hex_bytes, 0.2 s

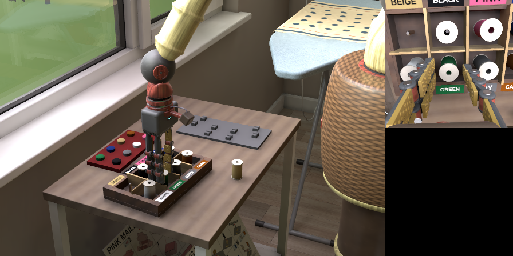R -82 733 1248, 0 100 0, 52 -1 86, 44. Camera 1541, 0 44 90, 100 1 0

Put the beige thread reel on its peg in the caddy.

7D583D704800800800AB5
